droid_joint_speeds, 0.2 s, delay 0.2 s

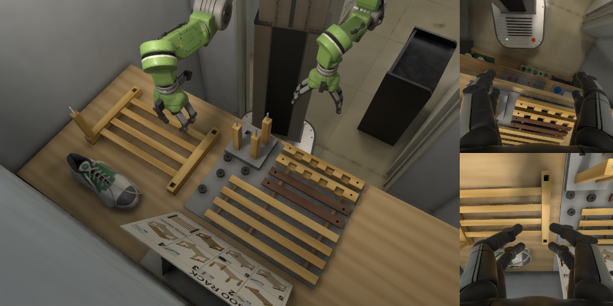R joints 5 -26 86 53 119 148 40, 464 -237 225, 0 -1 -100, 28 96 -1, 42, tips 18 -29 146, 18 29 147, -18 29 146, -18 -29 146. L joints -18 -37 10 142 115 153 43, 221 154 139, 0 0 -100, 0 100 0, 126, tips 18 74 147, 18 -74 147, -18 -74 147, -18 74 147. Torso joints 828. Base. Camera 953 109 1024, -46 -18 -87, -29 96 -4

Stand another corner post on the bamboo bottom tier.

[-0.60, -0.09, -0.09, 0.24, -0.13, 0.16, 0.47, 0.67, 0.000, 0.000, 0.000, 0.000, 0.000, 0.000, 0.000, 0.000, 0.000, 0.000, 0.000, 0.000, 0.00, 0.00, 0.00, 0.00, 0.00, 0.00, 0.00, 0.00, 0.000, 0.000, 0.000, 0.000, 0.000, 0.000, 0.000, 0.000, 0.000, 0.000, 0.000, 0.000, 0.000, 0.000, 0.000, 0.00]
